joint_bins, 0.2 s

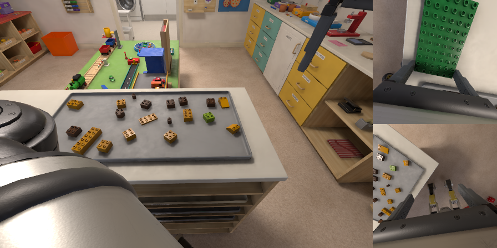R joints 125 10 -95 80 -56 97 -109, 404 8 317, 0 0 -100, 0 -100 0, 110. L joints 67 141 -109 98 -81 54 -96, -36 638 20, -7 8 -99, 75 66 0, 94. Torso joints 355. Base. Head 40 46. Camera 102 52 430, 53 45 -72, 65 -76 0

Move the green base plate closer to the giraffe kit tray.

128 128 128 128 128 128 128 255 128 126 124 127 128 124 129 196 129 128 128 128 128 128
